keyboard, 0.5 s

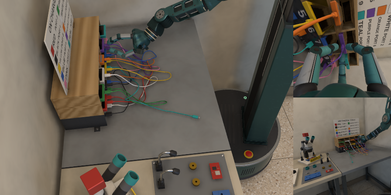R -202 907 1008, -99 10 -6, -11 -74 66, 23, tips 0 -20 152, 17 10 152, -17 10 151. Base. Camera 1058, -5 78 62, 100 6 0

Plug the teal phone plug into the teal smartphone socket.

> d6 w1 x1 thumb 0 1 0 index -2 -1 1 middle 4 -2 1
